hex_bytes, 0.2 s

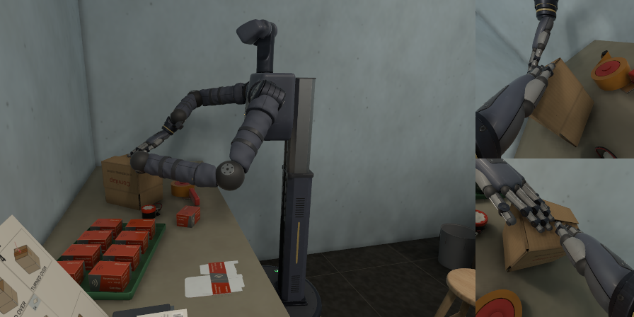R -366 356 1356, -6 100 -2, -91 -7 -40, 31, tips 55 104 74, 27 143 98, 4 155 99, -18 145 98, -39 121 88. L -361 395 1209, -14 88 46, 24 48 -84, 29, tips 56 -104 74, 27 -144 96, 5 -153 102, -18 -147 94, -40 -125 83. Base. Camera 1320, 0 25 97, 100 -1 0

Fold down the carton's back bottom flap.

800800800800800800BA080080080080080080080C7E781C8008008008008008008047FD8097FE7F47F8B478008008008008008007FA7E77E580D80380F802817806800800800
